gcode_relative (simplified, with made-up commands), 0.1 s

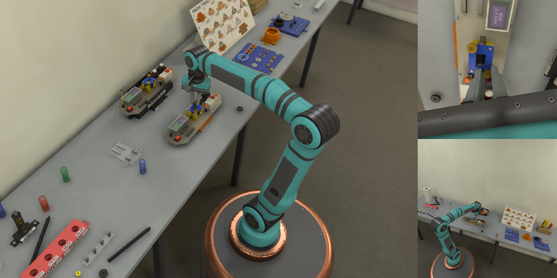R 418 -274 944, 1 1 -100, 100 -2 1, 15. Camera 201 1031 2125, 8 -68 -73, -98 -17 6

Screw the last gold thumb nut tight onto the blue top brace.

G91 G1 X-0.9 Y0.1 Z0.0 A0.0 B0.0 C-11.3 S9.4
